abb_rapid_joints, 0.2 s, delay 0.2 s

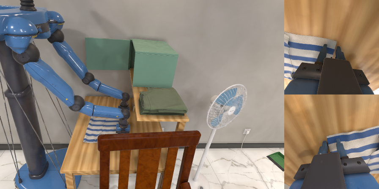R joints -10 29 48 0 -80 100, 571 -130 13, -5 0 -100, -100 1 5, 32. L joints -12 32 44 0 -78 102, 578 110 13, -5 0 -100, 100 1 -5, 31. Torso joints 726. Base. Camera 528 -1119 932, 14 87 -47, 99 -10 10
T_ROB_R: MoveAbsJ [-9.8,29.2,48.1,0.3,-80.4,100.3], vmax, fine, tool0;
T_ROB_R: g_MoveTo 31.5;
T_ROB_L: MoveAbsJ [-11.8,31.8,43.7,0.4,-78.3,102.1], vmax, fine, tool0;
T_ROB_L: g_MoveTo 31.3;
Set_torso [726.4];
Set_base [0.0,0.0,0.0];

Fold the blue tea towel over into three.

T_ROB_R: MoveAbsJ [-9.7,29.5,47.4,0.5,-80.3,100.2], vmax, fine, tool0;
T_ROB_R: g_MoveTo 19.6;
T_ROB_L: MoveAbsJ [-11.7,32.3,42.7,0.9,-78.2,101.8], vmax, fine, tool0;
T_ROB_L: g_MoveTo 19.4;
Set_base [0.1,-0.1,0.0];
